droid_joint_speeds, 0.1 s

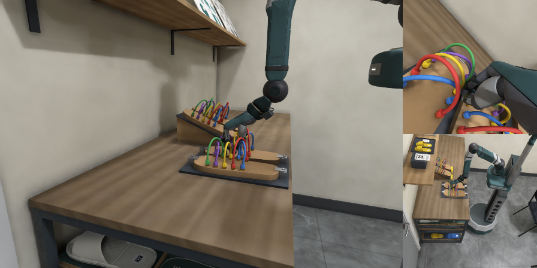R joints -10 58 123 -40 -2, 509 90 56, 4 -1 -100, 98 19 4, 0, tips 16 42 123, 24 50 125, 6 50 124. Torso joints 784. Base. Camera 219 822 307, 48 -84 -25, -87 -50 1

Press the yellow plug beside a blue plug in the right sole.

[0.03, -0.17, 0.14, 0.03, -0.02, 1.00, 0.000, 0.000, 0.000, 0.000, 0.000, 0.000, 0.000, 0.000, 0.000, 0.000, 0.000, 0.000, 0.00]
